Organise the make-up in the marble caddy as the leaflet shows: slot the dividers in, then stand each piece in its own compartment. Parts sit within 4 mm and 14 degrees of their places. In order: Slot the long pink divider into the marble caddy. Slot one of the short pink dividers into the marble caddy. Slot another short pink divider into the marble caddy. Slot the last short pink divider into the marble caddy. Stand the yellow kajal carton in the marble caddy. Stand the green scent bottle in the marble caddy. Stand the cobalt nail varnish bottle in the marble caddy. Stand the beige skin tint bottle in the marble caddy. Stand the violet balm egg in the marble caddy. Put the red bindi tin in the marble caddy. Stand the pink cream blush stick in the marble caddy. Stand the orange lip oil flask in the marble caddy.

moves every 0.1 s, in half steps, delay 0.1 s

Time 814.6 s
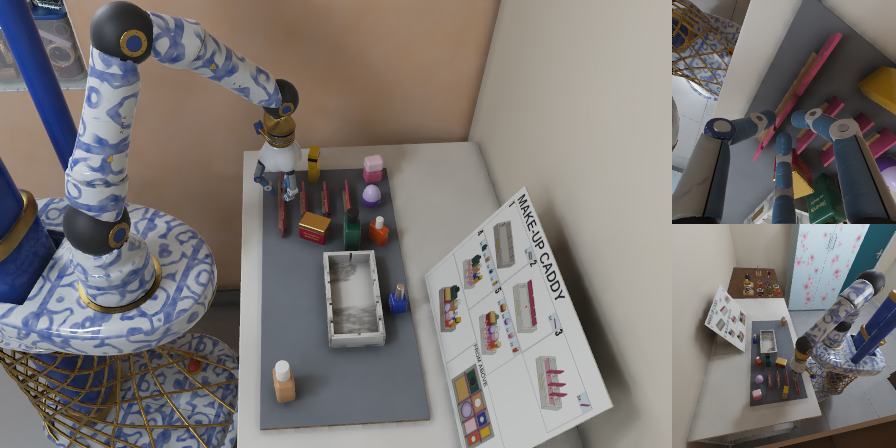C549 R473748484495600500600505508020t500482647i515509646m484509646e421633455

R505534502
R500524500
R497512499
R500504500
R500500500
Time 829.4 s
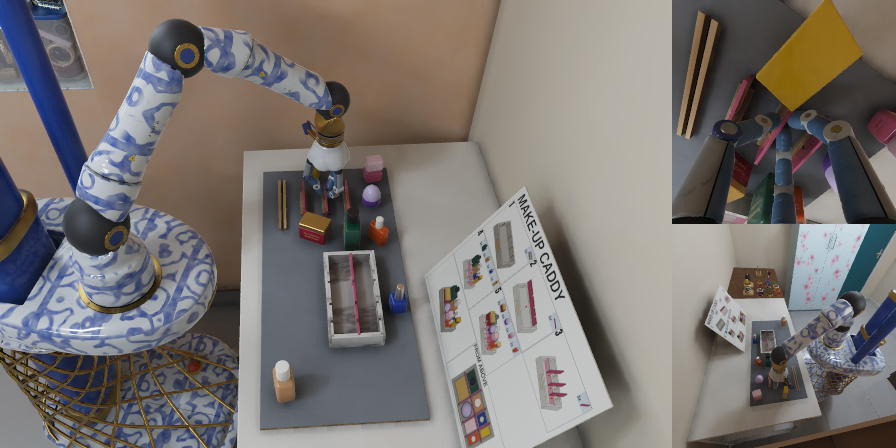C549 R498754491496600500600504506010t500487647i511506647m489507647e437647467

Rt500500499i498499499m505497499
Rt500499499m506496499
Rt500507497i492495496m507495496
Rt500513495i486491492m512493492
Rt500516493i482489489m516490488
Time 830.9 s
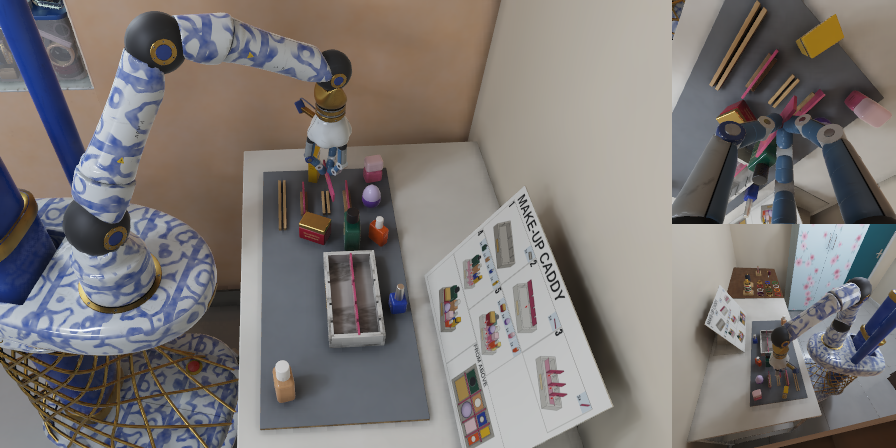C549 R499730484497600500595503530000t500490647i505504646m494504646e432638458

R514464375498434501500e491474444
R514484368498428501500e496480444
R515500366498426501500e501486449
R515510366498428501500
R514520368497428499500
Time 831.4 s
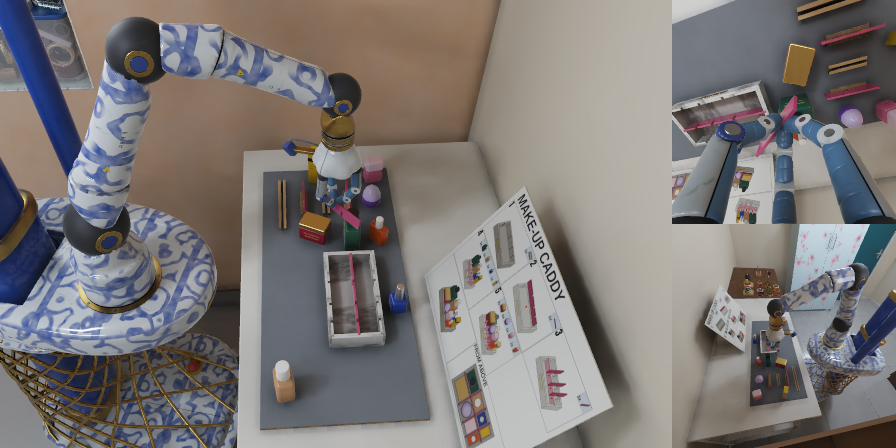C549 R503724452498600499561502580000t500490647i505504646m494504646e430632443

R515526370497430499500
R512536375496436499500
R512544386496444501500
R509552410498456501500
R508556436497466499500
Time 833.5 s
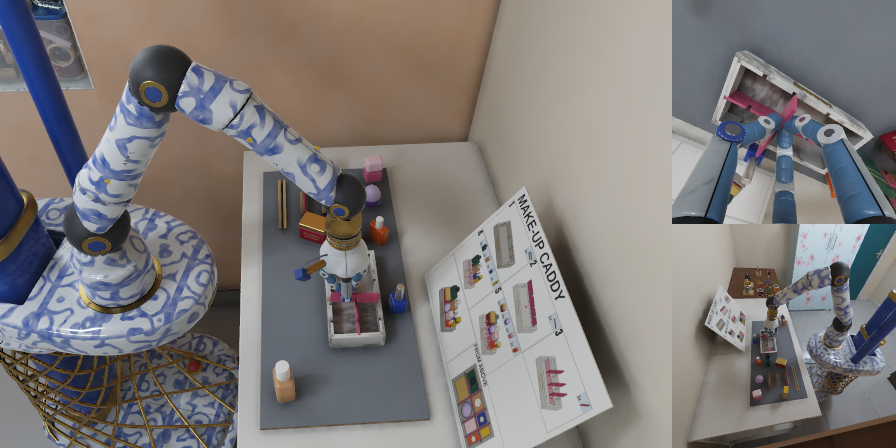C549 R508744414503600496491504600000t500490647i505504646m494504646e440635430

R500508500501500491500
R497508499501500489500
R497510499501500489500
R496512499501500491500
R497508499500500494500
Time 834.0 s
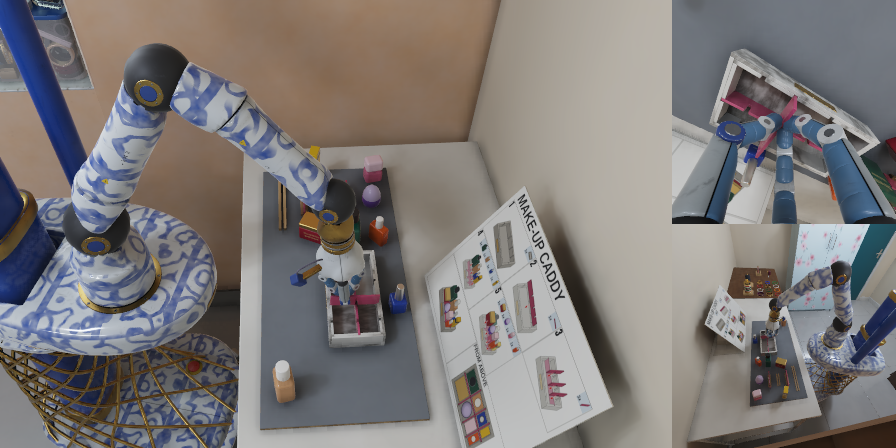C549 R508746414510599497491504600000t500490647i505504646m494504646e439634429

hold
hold
R498506501
R499514503
R501518502
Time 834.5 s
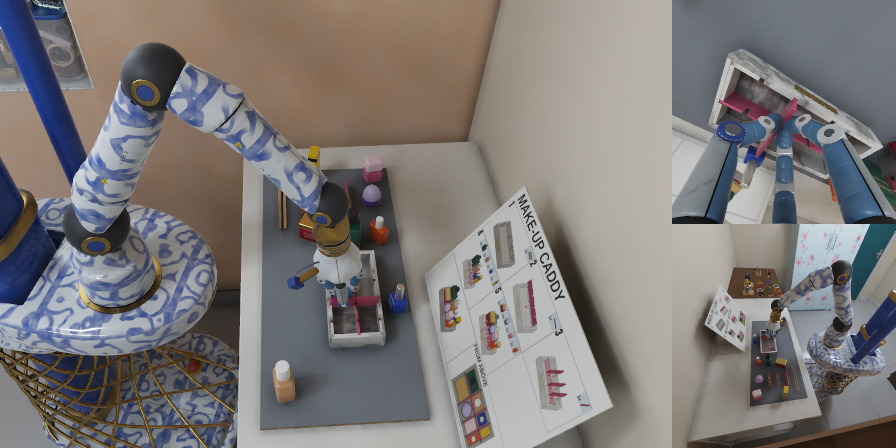C549 R507748414513599497492504600000t500490647i505504646m494504646e439634429

R500518500
R500516500
R500512500
R500506500
hold
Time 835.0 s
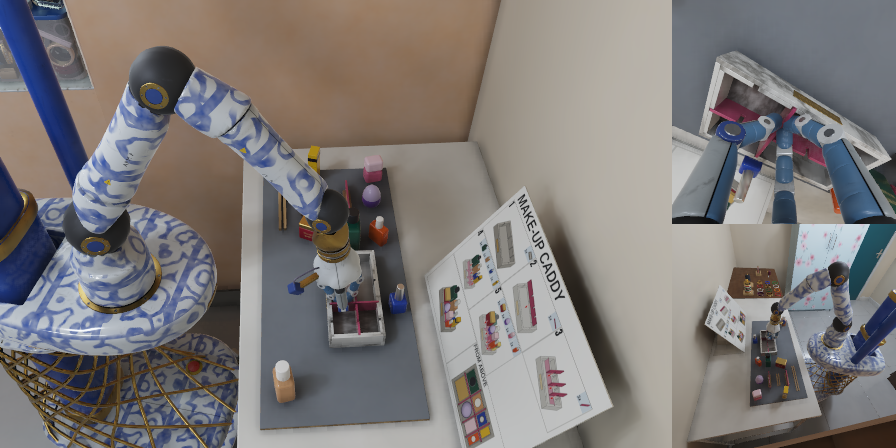C549 R507752414513599497492504600000t500490647i505504646m494504646e441635429

hold
Rt500507496i492495495m508495495
Rt500501500i499500500m501500500
Rt500499500i501501500m499500500
Rt500499500i502501500m499501500
R499502503t500499499m499501499
R499498503t500498499i503502500m498501499
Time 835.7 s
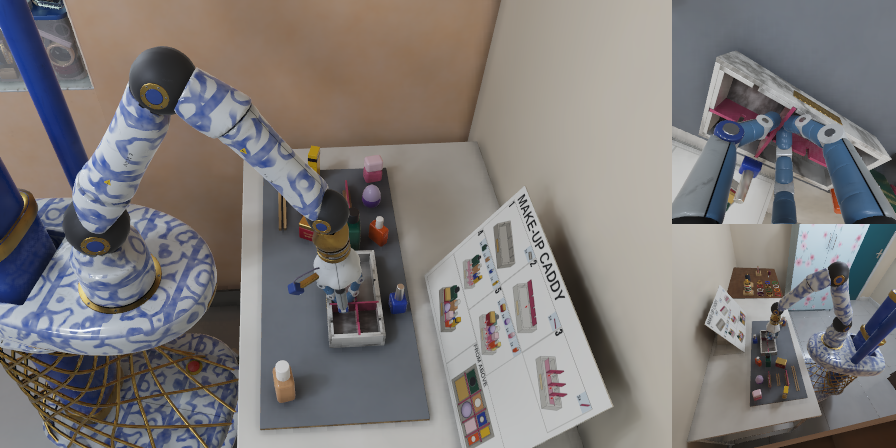C549 R507752414512599497492504600004t500487648i505505646m492505647e441635429

R499482503t500496499i509505501m496503500
R499462503500498500500t500496499i510505500m496502500
R499440511499492496500t500498500i507502501
R498428526497482492500t500501500i503500500
R493438560495466480500i500499500
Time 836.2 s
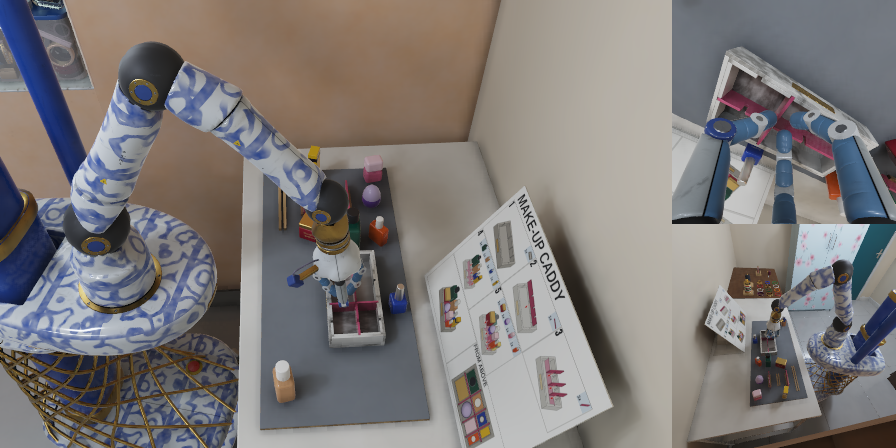C549 R507745415514599497489505599016t500483646i514509646m488507646e436632429

R485458592496452470500
R480480608495446461500i499500500
R479494611496442457500
R477502613495438461500
R474504615492436471500
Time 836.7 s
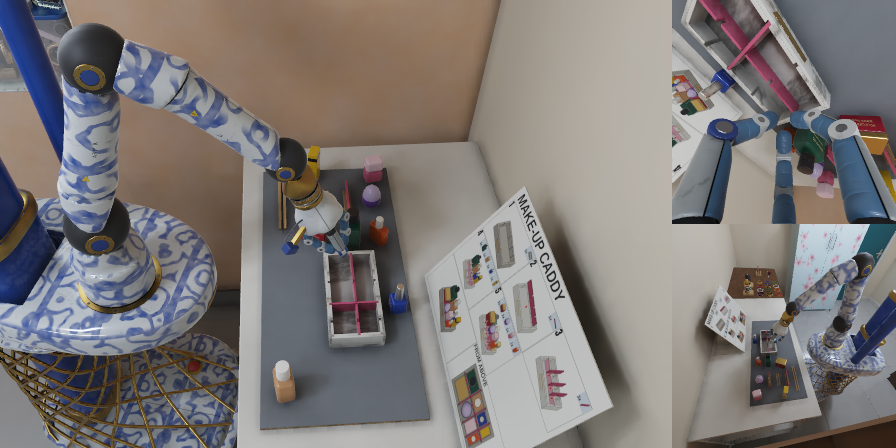C549 R504735437540591504453517587015t500484646i514508646m487508646e417626428

R468506617485434488500
R464506618480434503500
R460506613475438519500
R460506605471442531500
R460510600469446538500e551520550
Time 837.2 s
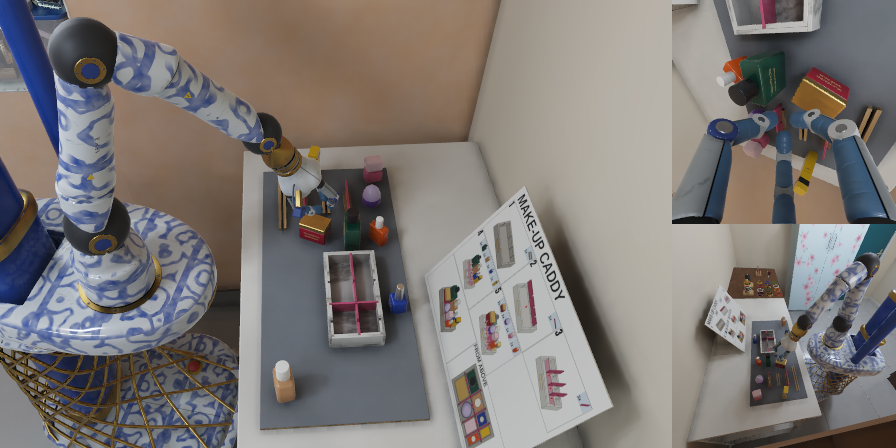C549 R496737467540590516416530544015t500484646i514508646m487508646e416626432

R463520595469450540500e564528563
R466532581474458534500
R472542560481466525500
R481542536491476516500
R489538517496484508500
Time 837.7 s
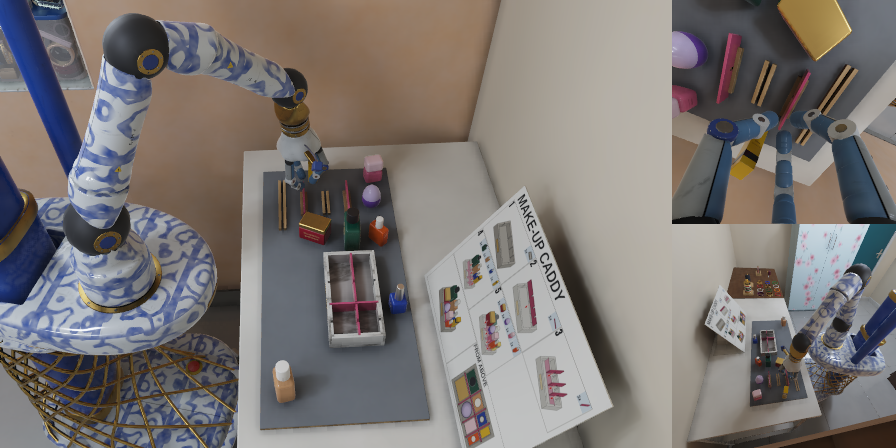C549 R485743488508600502400508501015t500484646i514508646m487507646e429632446

R496522506499492503500
R500508500
hold
hold
R499514498t500498500i502501500m498502500
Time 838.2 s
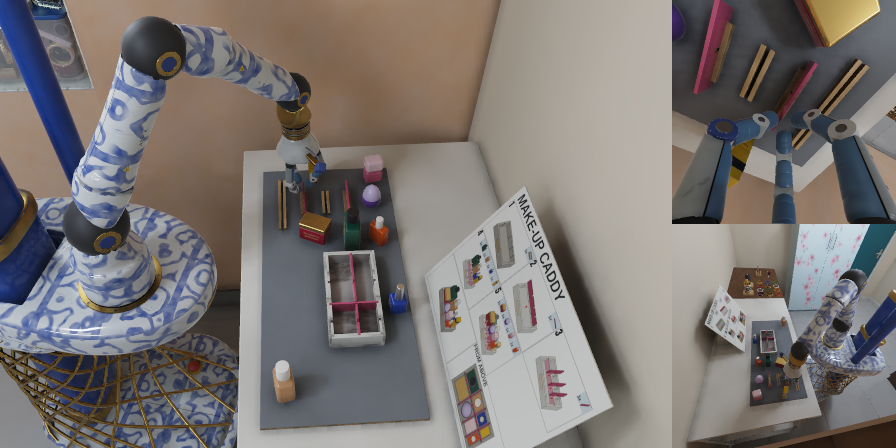C549 R484748490504600500400504493015t500484646i514508646m487507646e433635448

R497528499
R499530498
R502522499
R502512499
hold
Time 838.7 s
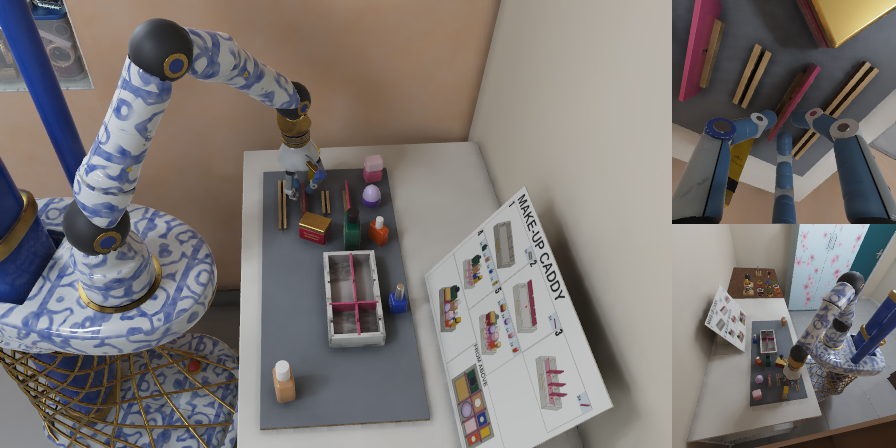C549 R484753490504600500400504493019t500482646i515509646m485509646e436637450

hold
Rt500502500i498499500m501499500
R500500500500502500500t500505500i496498500m503498500
hold
Rt500505500i496497500m503498500
Rt500505500i496497500m504498500
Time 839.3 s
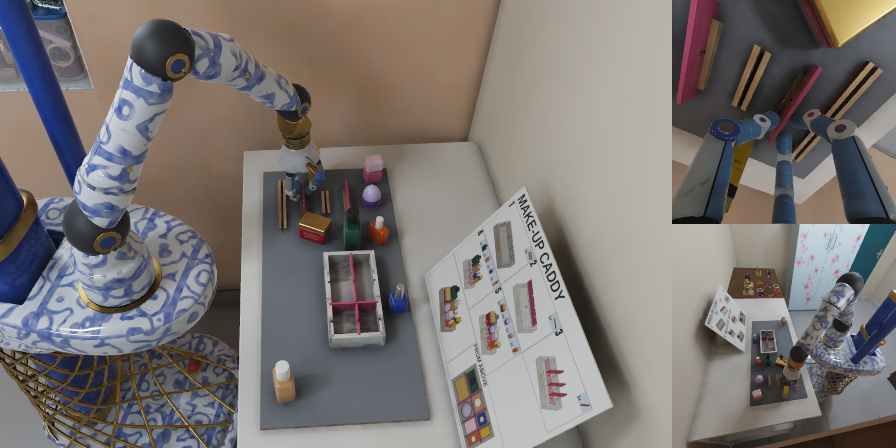C549 R484754490504600500400504494013t500486646i513508646m487508646e436637450

R500498500t500505500i496497500m504498500
Rt500499500i500499500m504497500
Rt500499500m504497500
Rt500499499i501500499m505496499
Rm505496499
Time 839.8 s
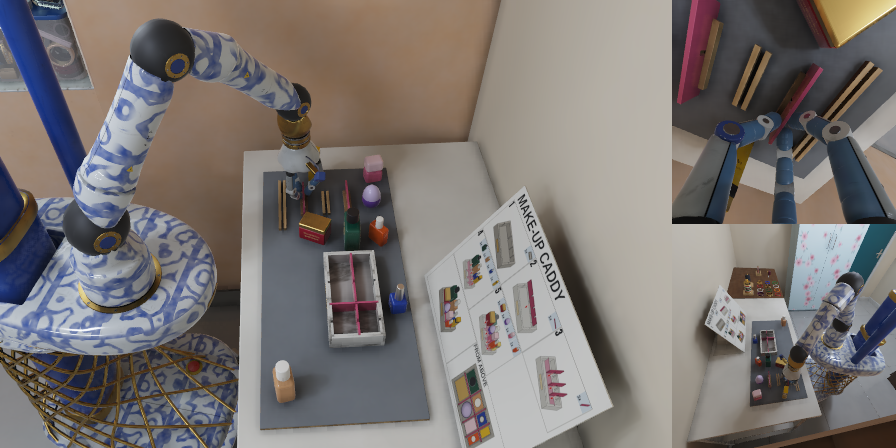C549 R484754490504600500400504494008t500488647i511506647m491506647e436637450

R500498500t500504498i496498498m503497498
R500494500t500510496i490494495m508495495
R500484500t500514493i485491491m513492490
R500470500t500514493i486491491m514490489
R501450497502510499500
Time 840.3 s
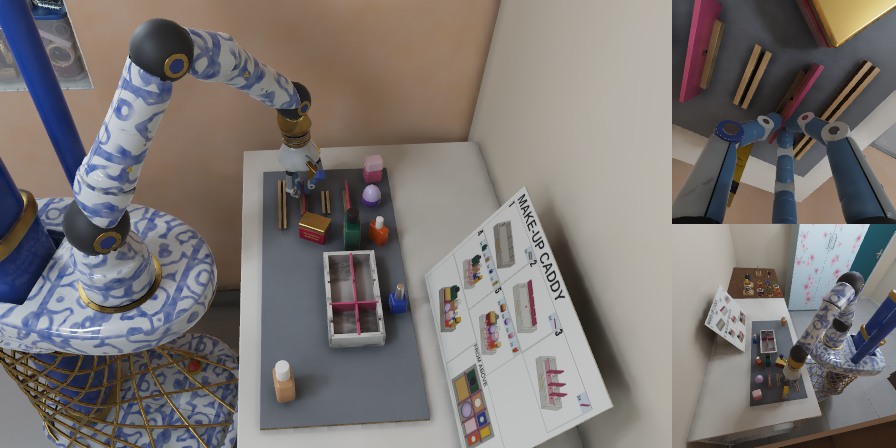C549 R484752490504600500400504494002t500489646i507505645m495505646e435636450

R502432493503526501500i488492492
R506426479503556501500
R512432466503582503500m513490491
R515444457505594502500
R517458450505596502500
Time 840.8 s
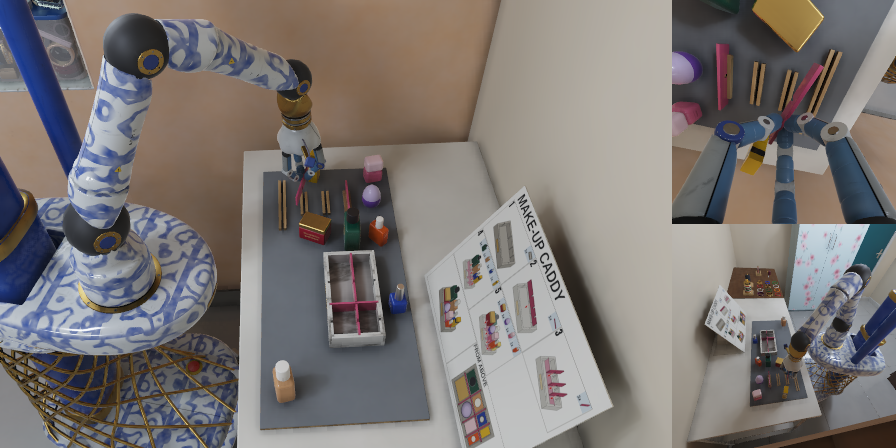C549 R485737486504600501405504530001t500490646i507504645m495504646e428631444

R517468445505596502500
R518476447503596503500e485494493
R518480447503596503500i488491492m512489490
R517484450503596503500
R518488447503596503500
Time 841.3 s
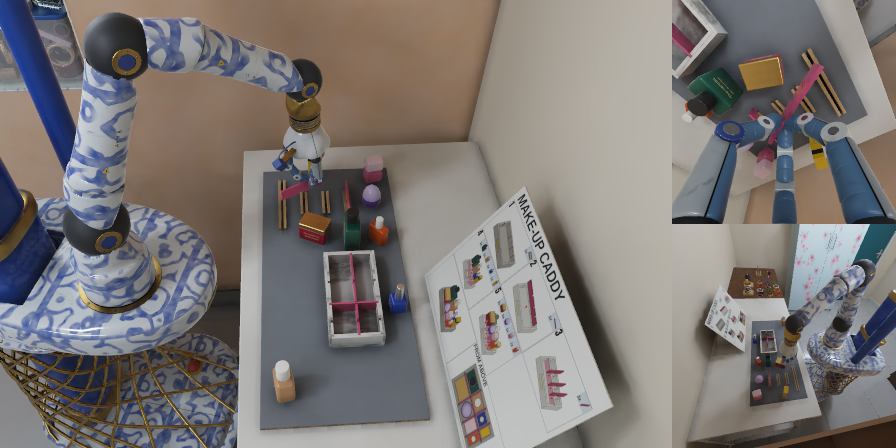C549 R490728473503600502461500592001t500489646i507504645m495504646e423629440

R519490449503596503500
R517490452503598503500
R515492451503598503500
R515494452503596503500
R517494452503596503500
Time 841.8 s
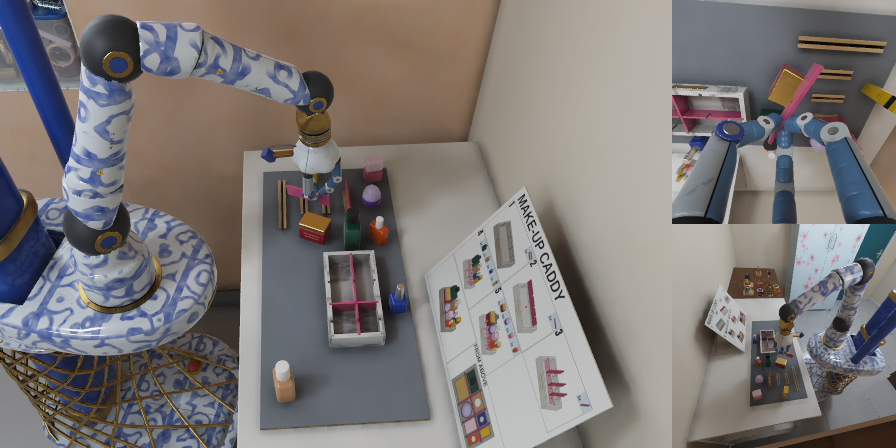C549 R494726460502600502546497589001t500489646i507504645m495504646e423628438

R517496450503596503500i489491492m511489491
R517498450503596503500
R517498450501596504500e509504508
R517500450501596504500
R517504450501596504500
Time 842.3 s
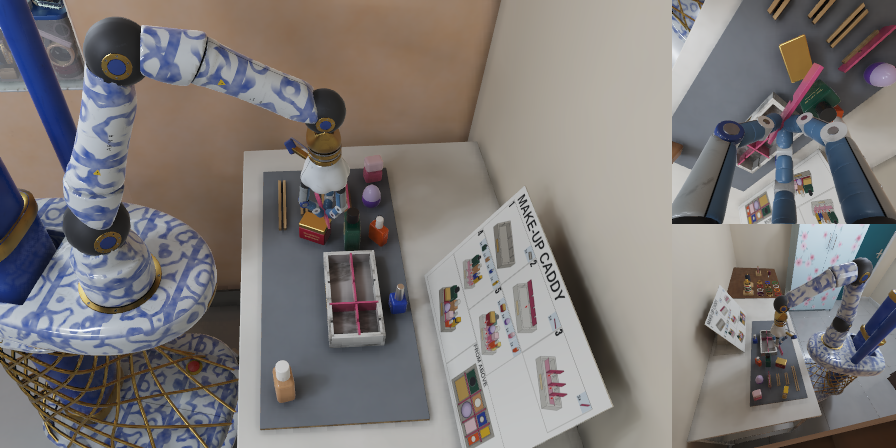C549 R499725447501600503598498522001t500489646i507504645m495504646e425629437

R517508445503596503500
R517512445501596504500
R518518447501596504500
R519528449501596504500m511488491
R517538450501596502500e536522519
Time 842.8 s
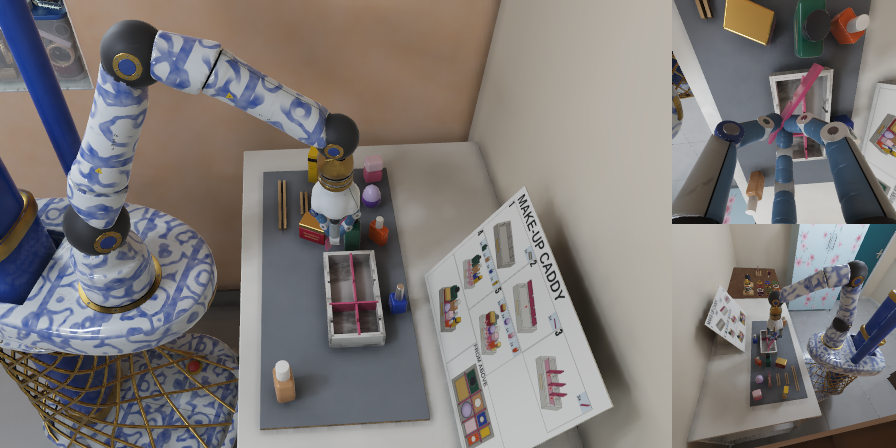C549 R503727434500600504580503440001t500489646i507504645m495504646e430631439

R512552460501592502500i487492492m514491490e538526525
R509558471501584502500
R504552482501562502500
R501538491501540502500
R499520498500520500500
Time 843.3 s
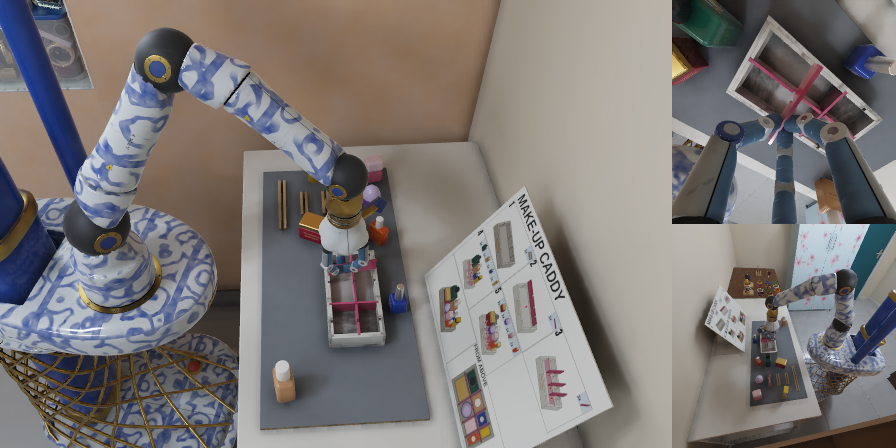C549 R507740425500600505516505401001t500489646i507504645m495504646e440637444

hold
hold
hold
hold
R500502500503500509500
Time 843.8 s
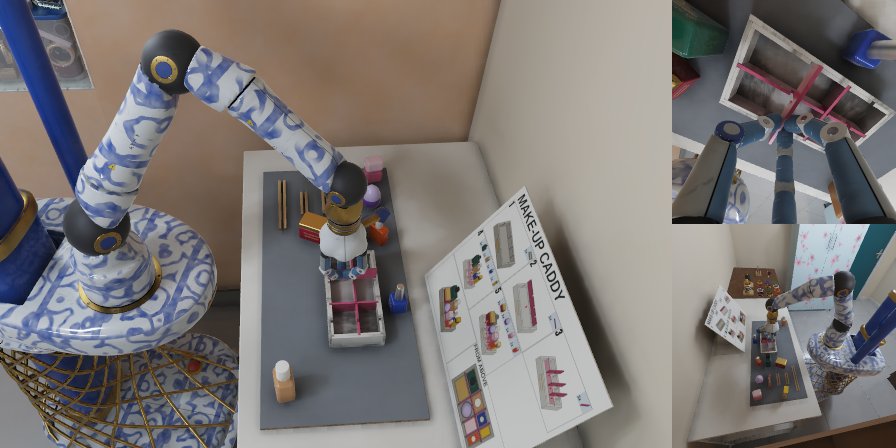C549 R507743425500600505507505400001t500489646i507504645m495504646e441638445

R502504499508502516500
R504508499507502514500
R501510497504500505500
R500510500
R503508501501500496500
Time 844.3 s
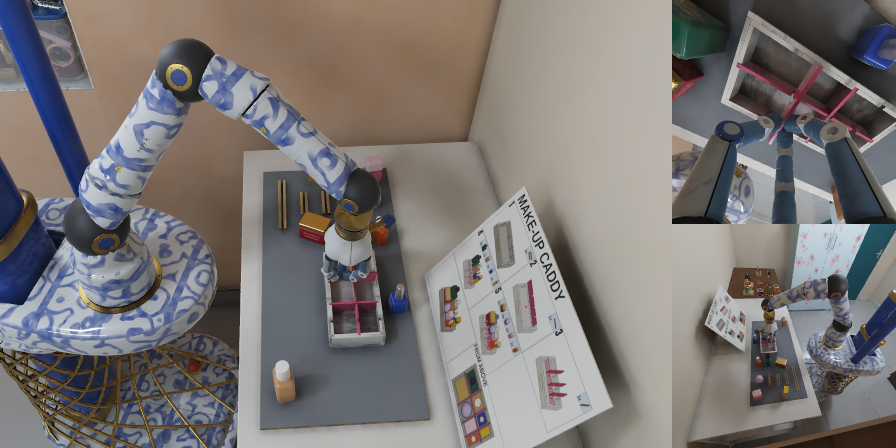C549 R507744425492599509506509401001t500489646i507504645m495504646e446641444

R502508499501500491500
R497508499501500489500
R496510499500500487500
R494512502501500489500
R496508499500500494500
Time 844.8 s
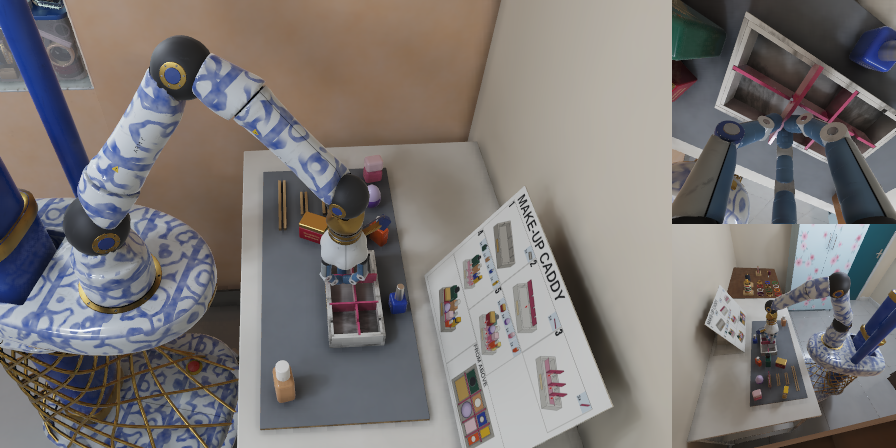C549 R507747425500600509506509401001t500489646i506504645m495504646e444640444

hold
hold
R500498500
hold
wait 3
R501498502
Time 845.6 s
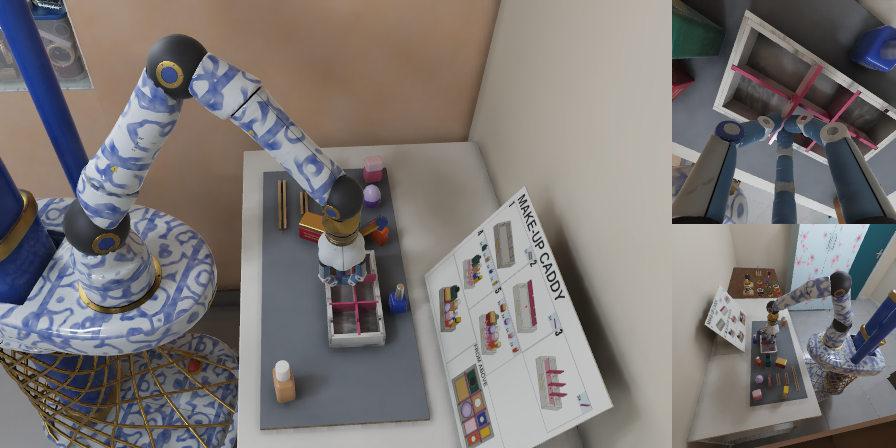C549 R506748425501600509506509401001t500489646i506504645m495504646e443639443

hold
hold
R500500500
R500504500
R499512498
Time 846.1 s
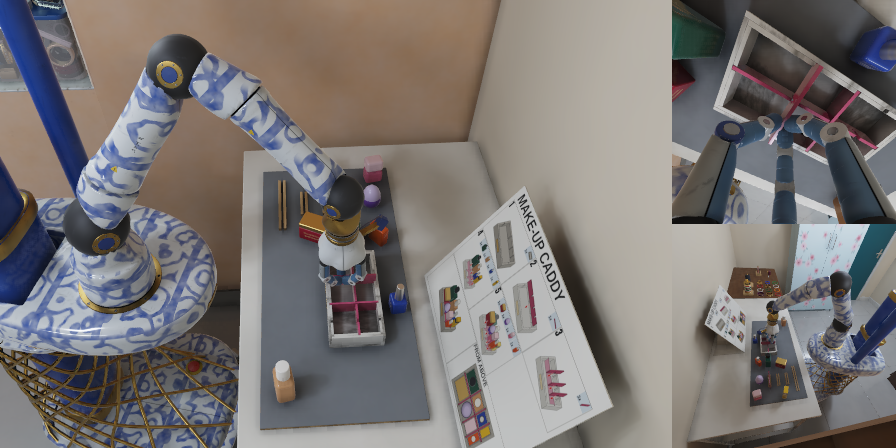C549 R507748425502600509506509401001t500489646i506504645m495504646e443639443

R499516498502500499500
R499518498
R500518500
R500516500
R500510500
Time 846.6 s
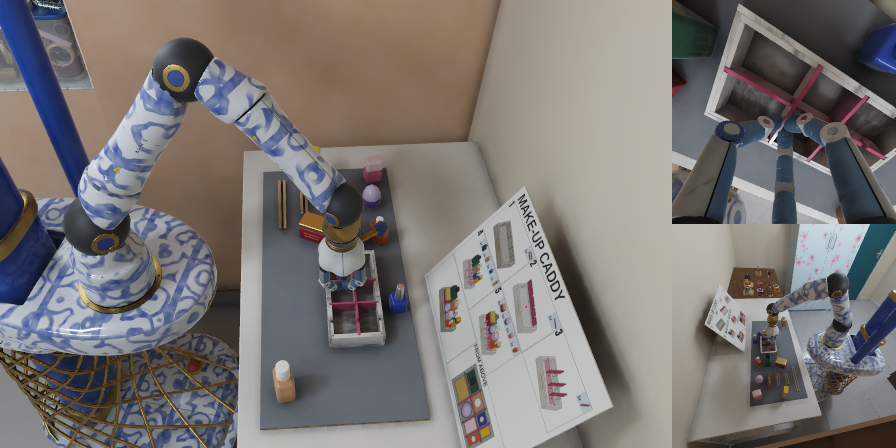C549 R507752425502600510506510401001t500489646i506504645m495504646e445640443

hold
hold
Rt500507497i493496496m507495496
Rt500499500i499500500m501500500
Ri501500500m499501500
Rt500499500i501501500m498501500
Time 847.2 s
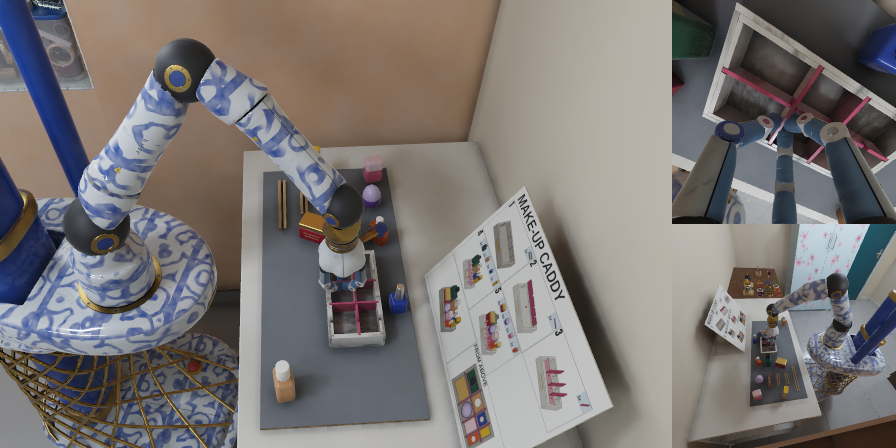C549 R507752425502600509506509401002t500488647i507505645m495504646e446641443

R497502499t500499500i502501500
R499498498t500498500i503502500m497502500
R499482498t500496499m495503500
R498460501499498498500t500497499i503501500m495503500
R498432507498490494500t500499500i502501501m494502501
R500416517495478487500i503501501m496501501
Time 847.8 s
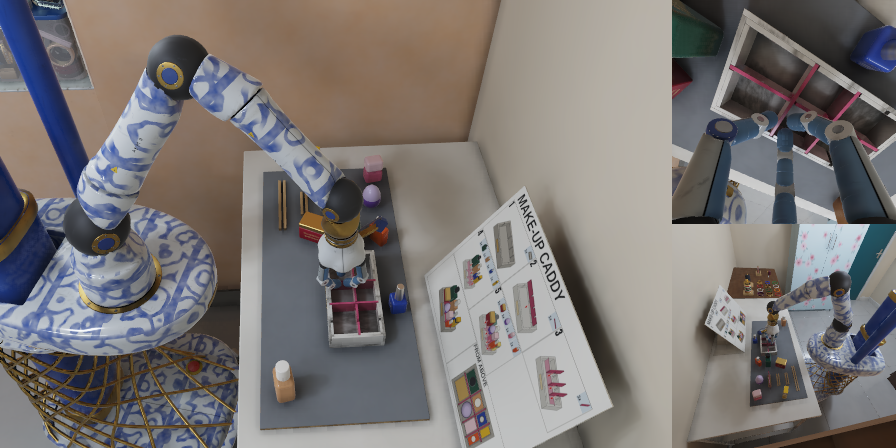C549 R506747425503600509508509401011t500483646i510506645m490507645e443639443

R502414542492464471500
R500424568490454457500
R499446585489450449500
R500470593488448447500m499500500
R503488601488444451500i501500500
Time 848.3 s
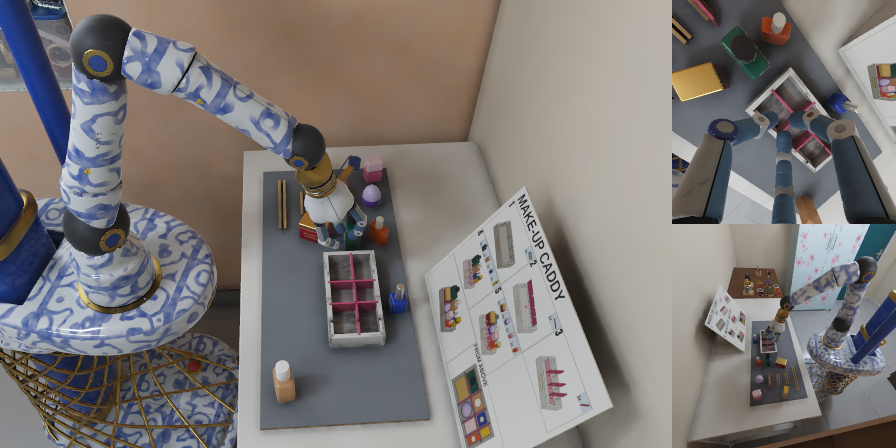C549 R507729439532594508543492410015t500484647i513508646m487508646e420627436

R503498607486438460500
R506506610483434481500
R508512611477434501500
R512520608472436524500
R511524600471442538500e573542585
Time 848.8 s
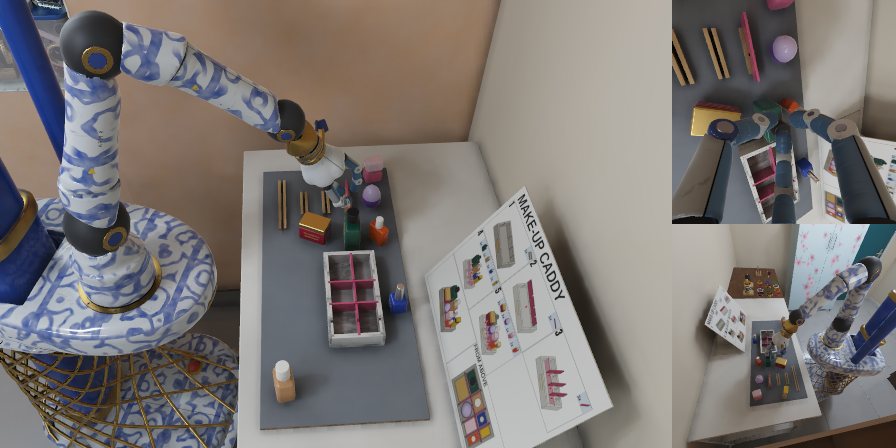C549 R509730470539591516585472455016t500484647i514507646m486508646e420628441

R513534593469446545500
R510544590471448546500
R508558573476454540500
R506564555483462531500
R503558533491472518500
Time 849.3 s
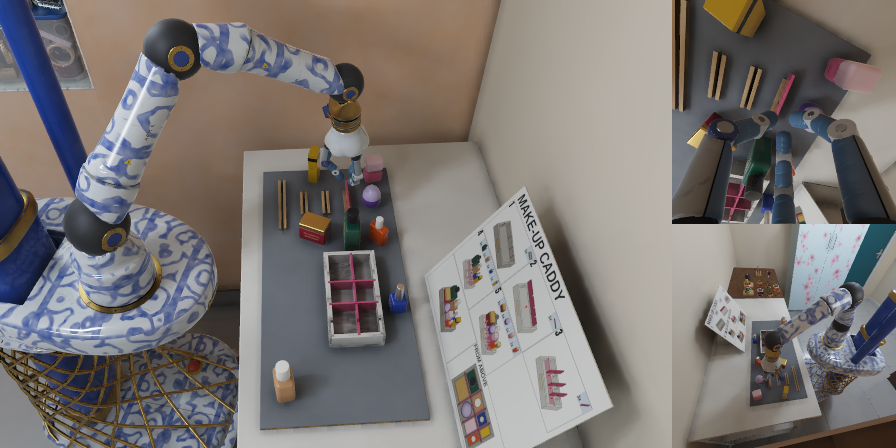C549 R510742490500600501600500500016t500484647i514507646m486508646e441646462

R503544514496484508500
R499524503499492503500
R500508500
hold
hold
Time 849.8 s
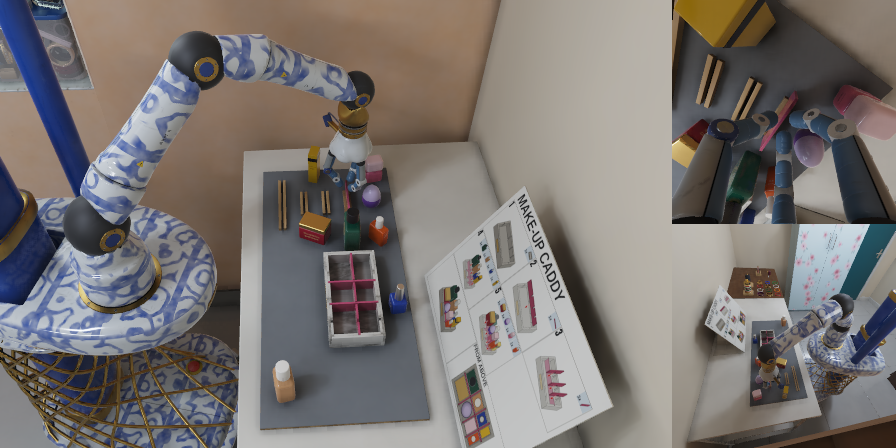C549 R510748492496600499600505508016t500484647i514507646m486508646e445651465

R504514501502502499500t500498499i502502500m498501500
R507526502502504499500t500498499
R505528502t500498500
R500520500
R497512499
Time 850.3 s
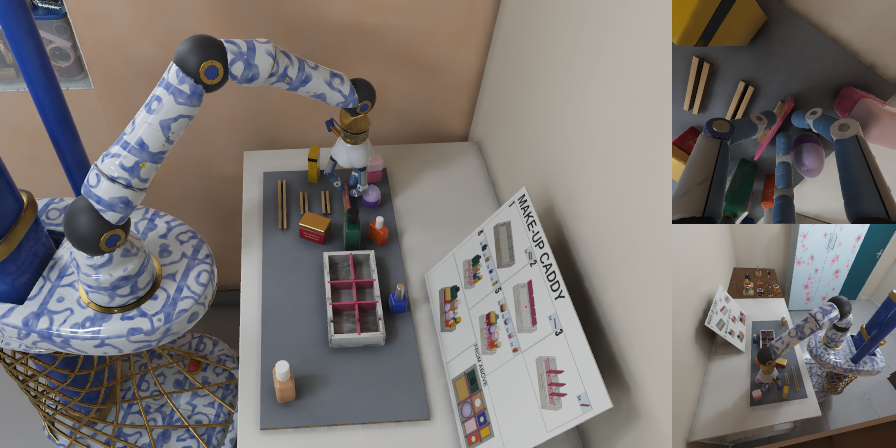C549 R511753492496600500600504506020t500482646i516509646m485509646e447653465

hold
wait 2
Rt500505500i497498500m504498500
hold
Rt500505500i496498500m504498500
Rt500505500i496498500m504498500
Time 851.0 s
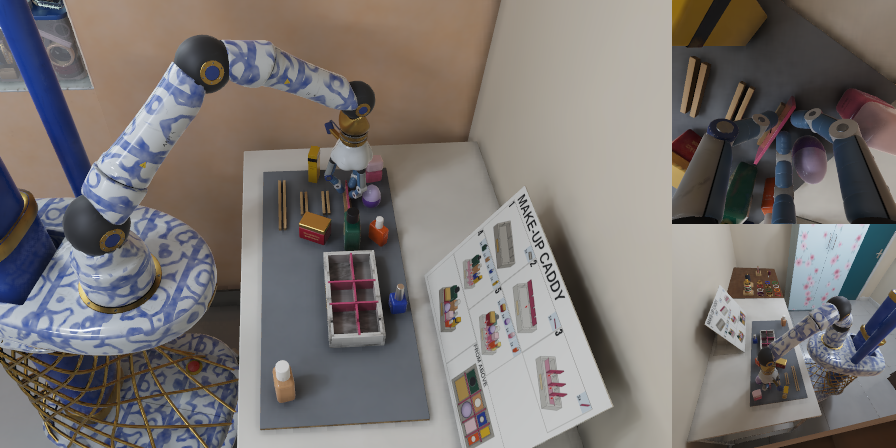C549 R511754492496600500600504506014t500486647i514508646m487507646e447653465

Rt500505500i496498500m504498500
Rt500505500i496498500m504497500
Rt500500499i496497500m500499500
Rt500499499i496497500m499500499
Ri495496499
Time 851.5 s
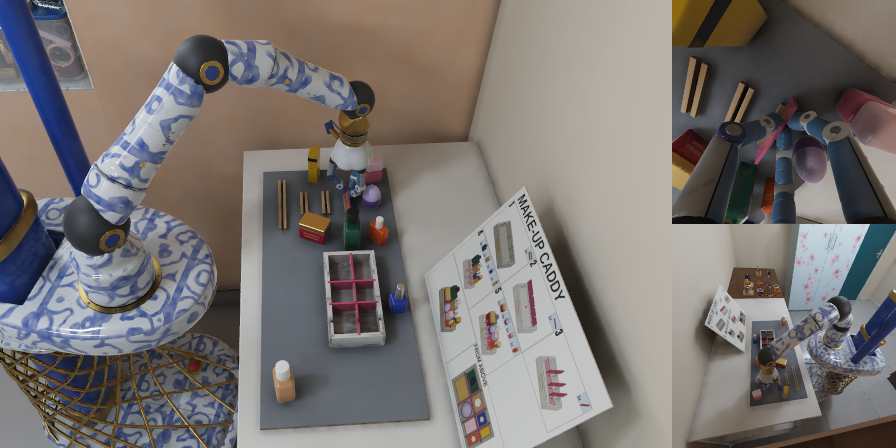C549 R511754492496600500600504506007t500489648i510507647m490506647e447653465

Rt500502499i499498499m502498499
R500498500t500508497i494496496m509495496
R500494500t500513494i489492492m514492492
R500482500t500515492i485490489m515490490
R500470500m512491492
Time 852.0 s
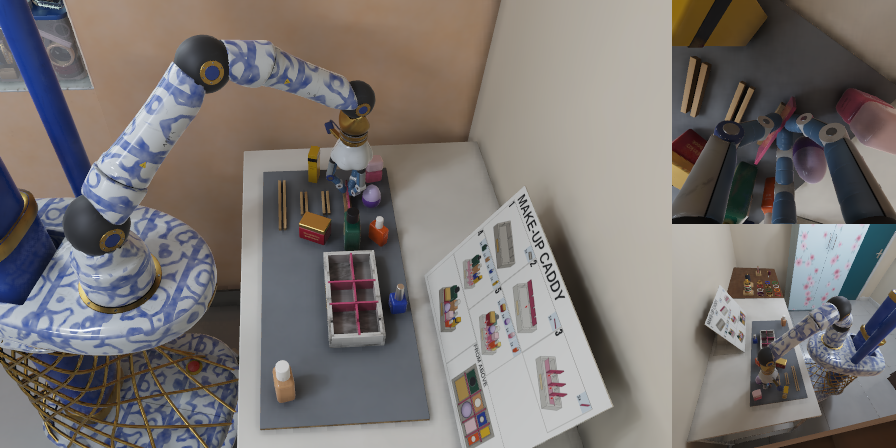C549 R511753492496600500600504506002t500489646i507505646m493505645e447653465

R499448498500494500500t500513493
R500426494500488500500m511491492
R500404481500476500500m511490492
R498396463500466500500
R497410429500456500500i487489491e473456452
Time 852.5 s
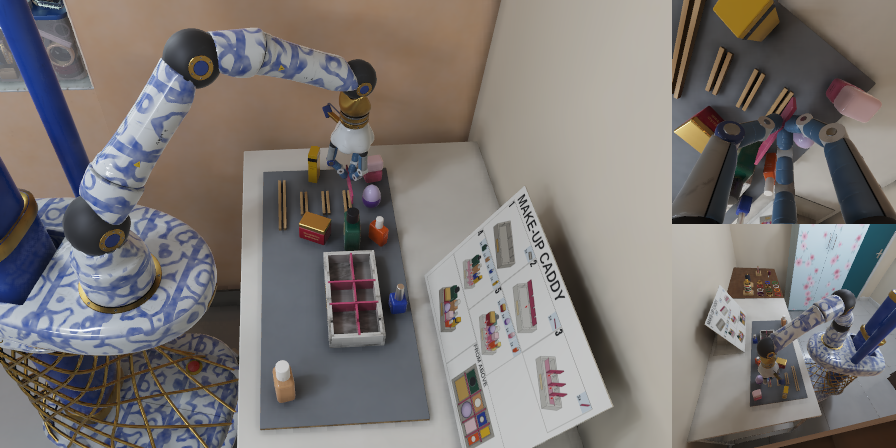C549 R511738491496600500599504515001t500490646i506505646m494505645e443647461

R495434400500448500500i486490490m513491491e474456443
R495468379500442500500e479462439
R496494370498438501500
R495510368498436501500
R495514368498436501500
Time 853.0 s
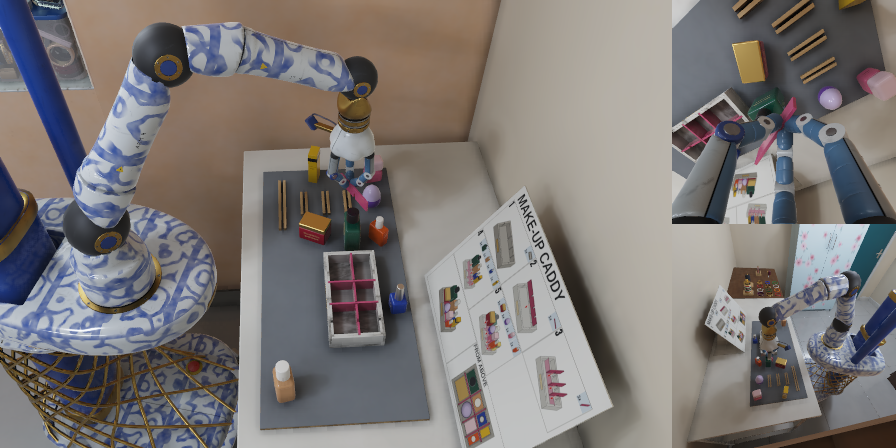C549 R510724465498600500581502558001t500490646i506505646m494505645e437636446

R495514367498436501500
R493514369498436501500
R493514369497438499500
R493516369497440499500
R495526375496446501500
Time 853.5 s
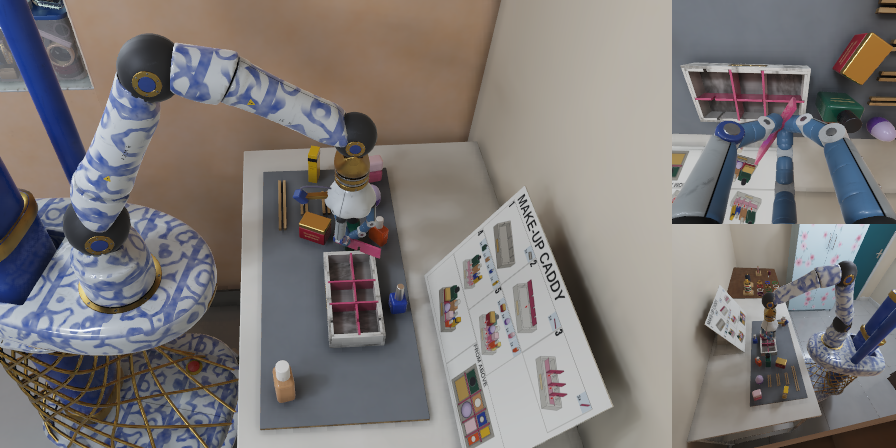C549 R509728431499600499537502593001t500490646i506505646m494505645e436633432

R495536386496452501500
R497546410498462501500
R496552438497472499500
R499548466497482499500e523512494
R499536485497490499500
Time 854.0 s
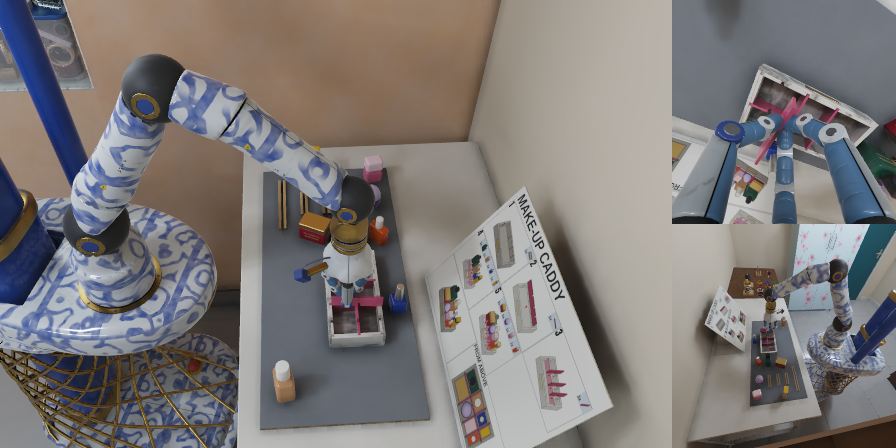C549 R508738406499600498498502600001t500490646i506505646m494505645e440635423

R499520496
R500508500500498500500
hold
hold
hold
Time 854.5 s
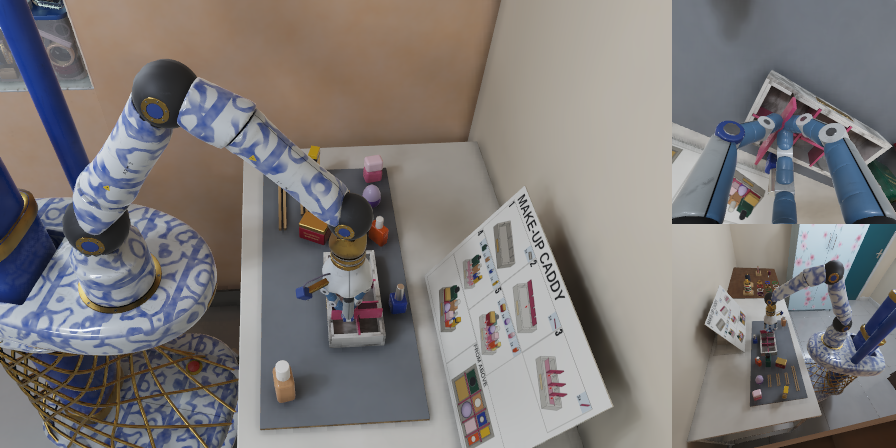C549 R508743404500600497493503600001t500490646i506505646m494505645e443636422

R500496500495500510500
R500496500494500519500
R503502501494500515500
R502508499
R502508499499500498500
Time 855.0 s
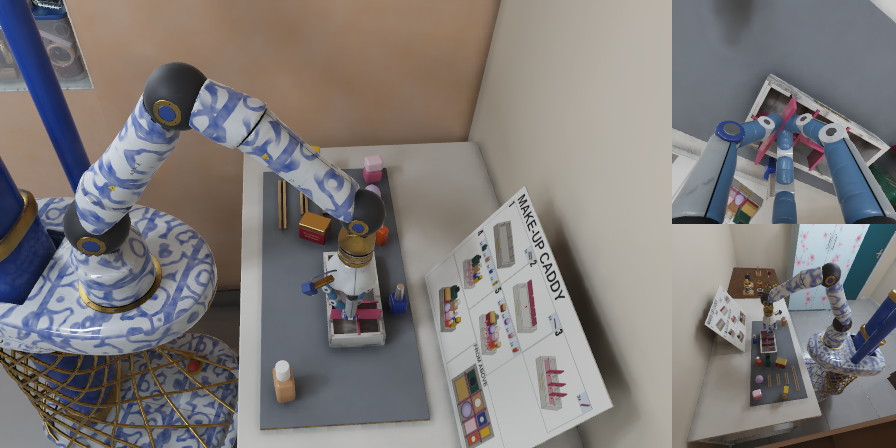C549 R508743404491599494493505600001t500490646i506505646m494505645e446638424

R504508501501500496500
R502508499501500491500
R498508501501500489500
R494510500501500489500
R494512500501500491500
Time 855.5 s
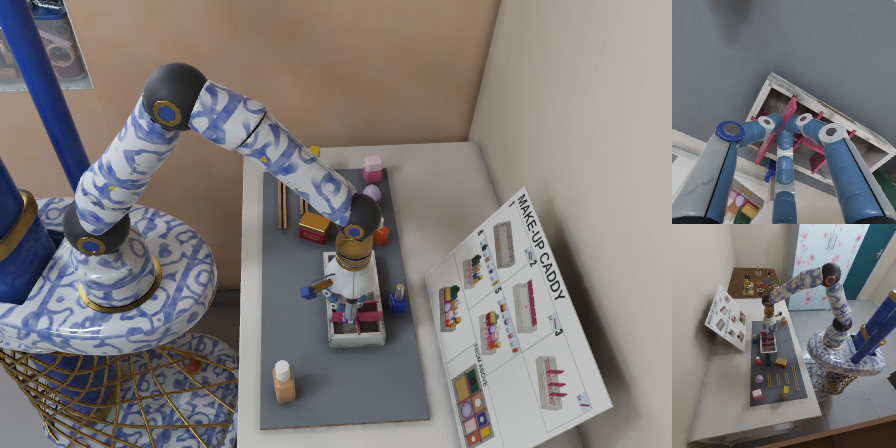C549 R509746404496600494493505600001t500490646i506505646m494505645e446638424

R496508499500500494500
hold
hold
hold
R499506498502500499500
